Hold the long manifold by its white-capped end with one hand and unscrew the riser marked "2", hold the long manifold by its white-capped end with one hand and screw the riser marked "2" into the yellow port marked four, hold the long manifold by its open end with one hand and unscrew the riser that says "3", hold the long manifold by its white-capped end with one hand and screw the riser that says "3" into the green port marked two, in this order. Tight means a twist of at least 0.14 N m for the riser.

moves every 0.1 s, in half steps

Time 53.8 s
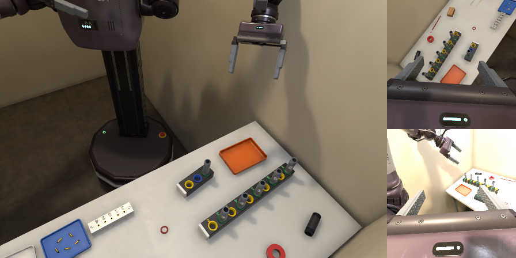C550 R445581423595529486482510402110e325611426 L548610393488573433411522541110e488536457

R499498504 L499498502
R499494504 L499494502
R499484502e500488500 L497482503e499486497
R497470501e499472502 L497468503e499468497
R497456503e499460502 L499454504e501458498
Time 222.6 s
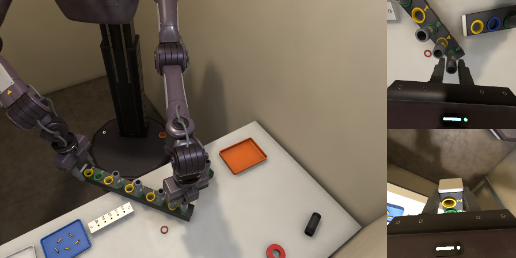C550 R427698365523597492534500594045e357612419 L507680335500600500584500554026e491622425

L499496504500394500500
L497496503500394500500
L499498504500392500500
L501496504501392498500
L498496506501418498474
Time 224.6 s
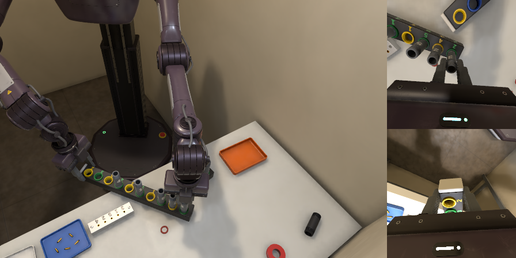C550 R427698365523597492534500594045e357612419 L507680334500600500599500483020e493622425

L497498503500618500500
L496498505500618500500
L496498505500616500500
L494498504500618500500
L494498504500618500500
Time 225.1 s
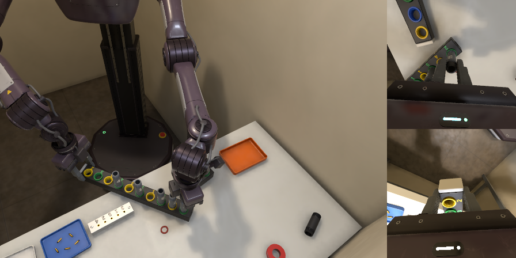C550 R427698365523597492534500594045e357612419 L507680334500600500527500404020e498616422

L494498504500618500500
L496498507500616500500
L496498507500616500500
L496498507500618500500
L496498507500618500500e499478491
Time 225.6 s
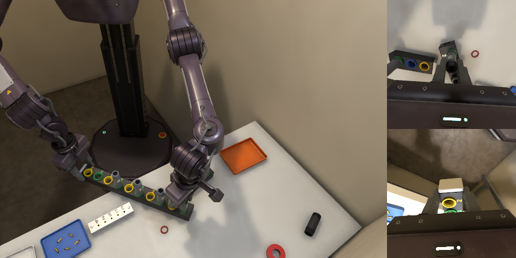C550 R426698365523597492534500594045e357612419 L507680334500600500425500433020e502605417

L495498509500618500500e497494497
L496498507500616500500e496498499
L496496507500590500510e495492496
L497496508500544500506e497490495
Le499494497
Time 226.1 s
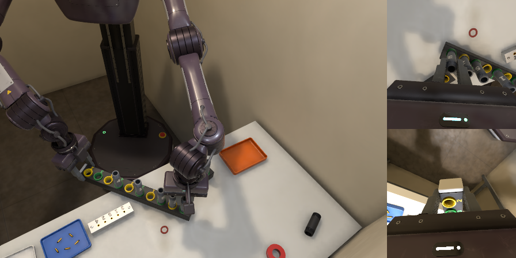C550 R427698365523597492534500594045e357612419 L507680334500600500400500503021e502604417

hold
hold
hold
hold
hold
L497496508500450500500
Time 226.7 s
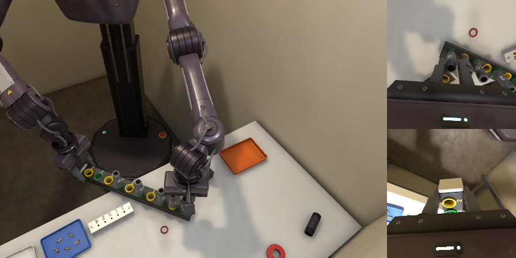C550 R427698365523597492534500594045e357612419 L507680334500600500400500497026e502605417

L497496508500400500500
L497496508500384500500
L498496506500384500500e487534513
L496496505500382500500
L496498507500382500500
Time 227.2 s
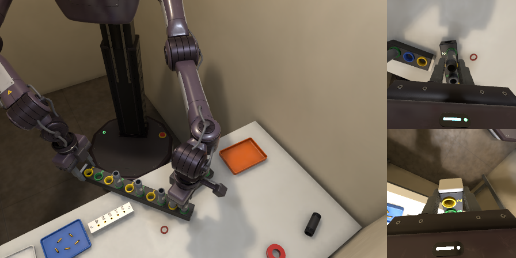C550 R427698365523597492534500594045e357612419 L507680334500600500458500409026e500614421

L497496508498384499500
L497496508501384498500
L496498505500384500500
L497498503500384500500
L499498504501384498500
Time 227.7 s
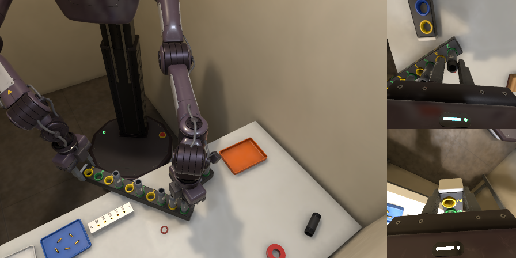C550 R427698365523597492534500594045e357612419 L507680335499600500563500422026e495621425

L499496504501384498500
L499496504500384500500
L497496503500384500500
L497496503501384498500
L499498504501384498500
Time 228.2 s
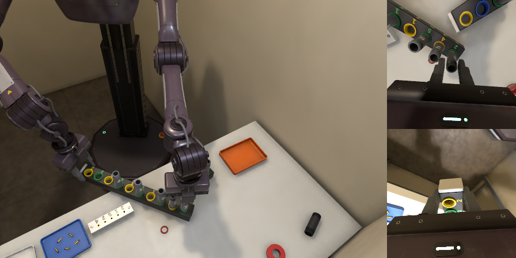C550 R427698365523597492534500594045e357612419 L507680334500600500598500522026e491621424

L499498504500382500500
L498496506500382500500
L498496506501384498500
L501498504501384498500
L499498504500384500500
